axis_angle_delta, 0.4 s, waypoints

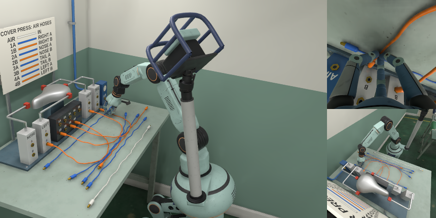R 557 -261 16, 37 -9 -93, 10 99 -6, 1, tips 0 -15 148, 2 1 147, -8 2 150. Base. Camera -205 1296 919, 23 -87 -44, -95 -30 10

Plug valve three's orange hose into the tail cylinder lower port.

position: -1.1 0.0 0.8; rotation: 0.81 0.40 0.42 0.2; gripper: 3.0; thumb: 0.0 2.3 -1.3; index: -2.9 -1.6 -2.5; middle: 3.4 -1.8 -2.8
base: 0.0 0.0 0.0
